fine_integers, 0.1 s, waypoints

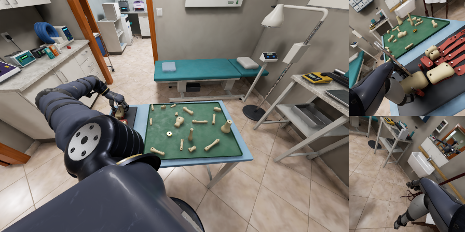R 383 -492 285, 0 0 -100, 99 -17 0, 96, tips 15 -12 123, 21 106 124, 4 106 125, -13 107 122, -28 104 102. L 170 708 43, -9 -10 -99, -78 63 1, 47, tips 15 -15 124, 24 -77 125, 7 -76 125, -10 -40 60, -21 -38 57. Base. Head 51 48. Camera 100 62 589, 43 52 -74, 77 -63 0
38325,-49181,28468,-24026,-20231,-54,9600,1494,-1206,12306,2111,10566,12424,395,10633,12532,-1254,10669,12162,-2815,10436,10223,17021,70799,4318,13012,-27190,803,4683,1470,-1484,12441,2372,-7717,12542,675,-7617,12526,-986,-4022,5973,-2105,-3815,5653,0,0,0,8837,8307

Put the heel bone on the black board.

38368,-49189,28521,-24005,-20246,-73,9600,1492,-1200,12307,2112,10562,12425,393,10631,12533,-1256,10666,12164,-2816,10434,10224,17020,70803,4704,13022,-27210,869,5359,1468,-1184,12442,2378,-8012,12547,675,-8025,12530,-999,-4021,5933,-2051,-3841,5668,-4,0,-1,8670,8313
